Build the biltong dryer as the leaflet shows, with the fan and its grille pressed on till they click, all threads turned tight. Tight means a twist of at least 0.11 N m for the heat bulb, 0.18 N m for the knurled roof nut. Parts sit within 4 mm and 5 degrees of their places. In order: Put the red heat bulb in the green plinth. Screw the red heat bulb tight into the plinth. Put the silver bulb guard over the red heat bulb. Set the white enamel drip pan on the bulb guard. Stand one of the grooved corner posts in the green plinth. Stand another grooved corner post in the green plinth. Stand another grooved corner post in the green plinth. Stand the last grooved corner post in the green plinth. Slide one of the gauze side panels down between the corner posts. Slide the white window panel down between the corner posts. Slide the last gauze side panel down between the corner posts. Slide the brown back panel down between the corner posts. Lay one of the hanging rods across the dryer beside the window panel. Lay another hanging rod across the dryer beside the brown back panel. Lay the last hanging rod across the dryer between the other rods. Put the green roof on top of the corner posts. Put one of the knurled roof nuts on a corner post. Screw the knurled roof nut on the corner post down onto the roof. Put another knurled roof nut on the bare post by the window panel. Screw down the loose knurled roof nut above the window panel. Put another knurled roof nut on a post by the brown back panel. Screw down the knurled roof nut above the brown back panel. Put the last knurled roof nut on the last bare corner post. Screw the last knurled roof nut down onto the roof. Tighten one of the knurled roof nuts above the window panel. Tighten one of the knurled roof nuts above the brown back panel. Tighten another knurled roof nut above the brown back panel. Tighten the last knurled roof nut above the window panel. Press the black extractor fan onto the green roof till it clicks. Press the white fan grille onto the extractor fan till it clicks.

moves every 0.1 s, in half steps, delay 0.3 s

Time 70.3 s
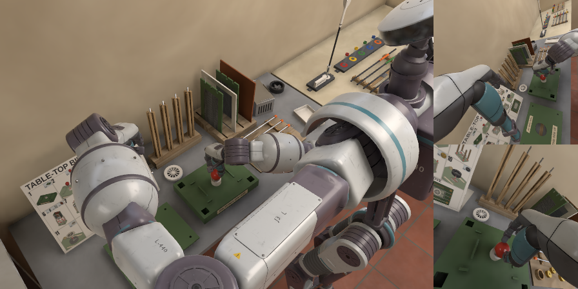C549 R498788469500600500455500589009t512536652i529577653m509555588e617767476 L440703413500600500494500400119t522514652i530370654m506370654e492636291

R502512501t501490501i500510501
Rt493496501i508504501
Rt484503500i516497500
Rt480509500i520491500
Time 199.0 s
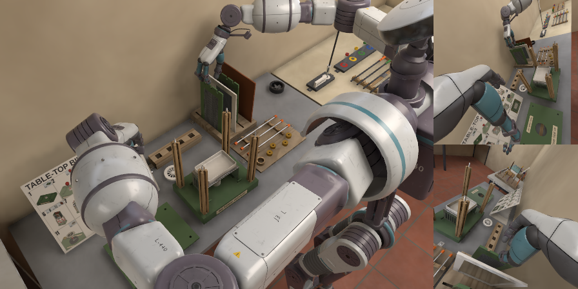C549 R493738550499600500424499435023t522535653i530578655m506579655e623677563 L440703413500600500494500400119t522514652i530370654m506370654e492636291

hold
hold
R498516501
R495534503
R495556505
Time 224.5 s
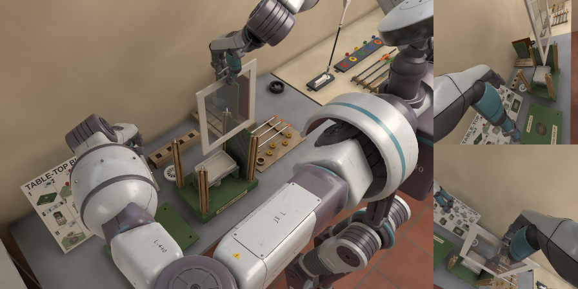C549 R506664454501600505433497574000t521547653i529568654m506567654e590587526 L440703413500600500494500400119t522514652i530370654m506370654e492636292

R501520498
R500512500500500500500
hold
hold
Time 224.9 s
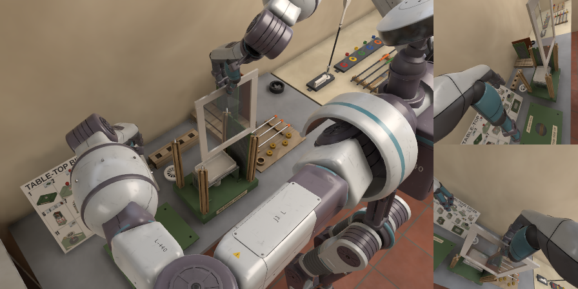C549 R506669451501600505436497577000t521547653i529568654m506567654e585587521 L440703413500600500494500400119t522514652i530370654m506370654e492636292

hold
hold
hold
R501500498
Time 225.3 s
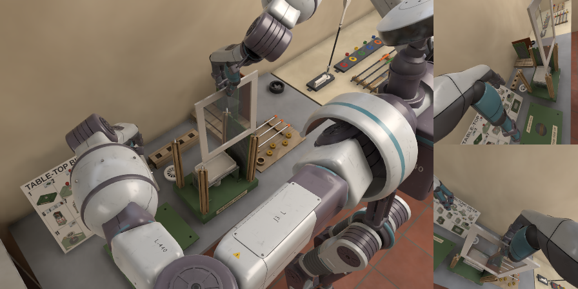C549 R506670451501600505436497577000t521547653i529568654m506567654e584587521 L440703413500600500494500400119t522514652i530370654m506370654e492636292

R502502499500498500500
R502504499500496500500
R504508501500496500500
R504512501500496500500
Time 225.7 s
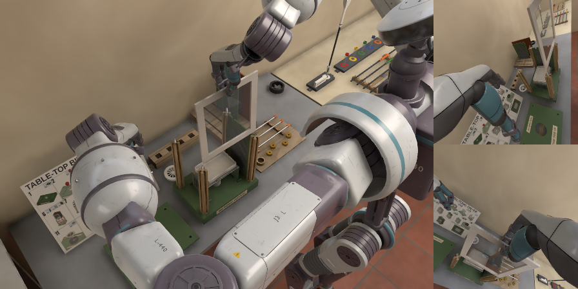C549 R506671451501600505436497577000t521547653i529568654m506567654e584588521 L440703413500600500494500400119t522514652i530370654m506370654e492636292

R504516501
R502516501500498500500
R500516500
R500512500
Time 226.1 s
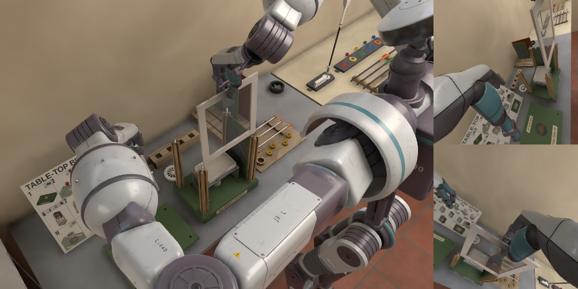C549 R507673451501600505434497575000t521547653i529568654m506567654e584588522 L440703413500600500494500400119t522514652i530370654m506370654e492636292

R501508498
hold
hold
hold
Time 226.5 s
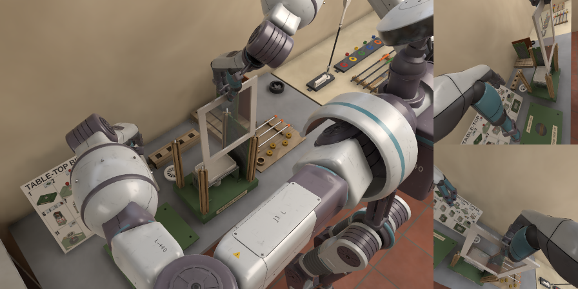C549 R507676451501600505433497575000t521547653i529568654m506567654e583590523 L440703413500600500494500400119t522514652i530370654m506370654e492636292

Rm501489494
hold
hold
hold
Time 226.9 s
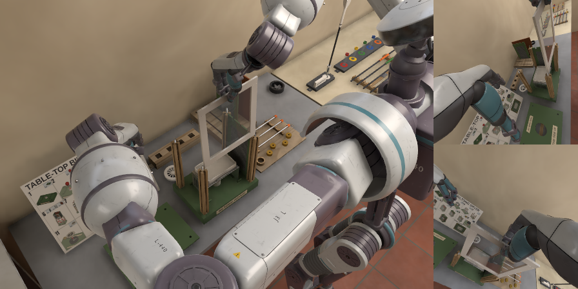C549 R507676451501600505433497575000t521547653i529568654m506567654e583590522 L440703413500600500494500400119t522514652i530370654m506370654e492636292

R499498502
R499498502500498500500
R499498502
R499500502
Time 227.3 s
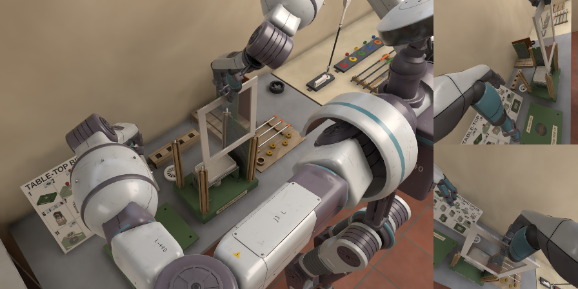C549 R507676451501600505433497575000t521547653i529568654m507567654e583590523 L440703413500600500494500400119t522514652i530370654m506370654e492636292

R500502500
R500506500
R500508500
R500508500
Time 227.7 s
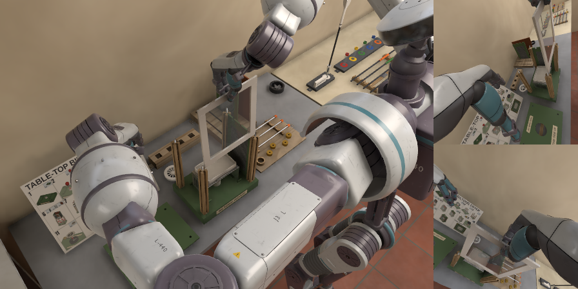C549 R507676451501600505433497574000t521547653i529568654m507567654e583591523 L440703413500600500494500400119t522514652i530370654m506370654e492636292

R499506498
R497504497
R495502497
R497500497
